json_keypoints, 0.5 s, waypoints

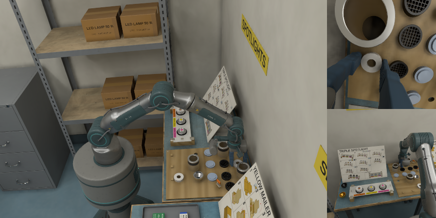R 693 -125 13, -1 0 -100, -99 15 1, 51. Base. Camera 389 -1159 1183, -2 80 -60, 99 -5 -10
{"arm": {"points": [693.3, -125.2, 133.1, 727.6, -130.3, 12.9, 657.6, -119.7, 13.3]}, "base": [0.0, 0.0, 0.000]}

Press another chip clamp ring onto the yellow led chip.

{"arm": {"points": [693.7, -125.9, 133.6, 721.7, -129.6, 13.3, 663.7, -120.9, 13.8]}, "base": [0.0, -0.2, 0.000]}
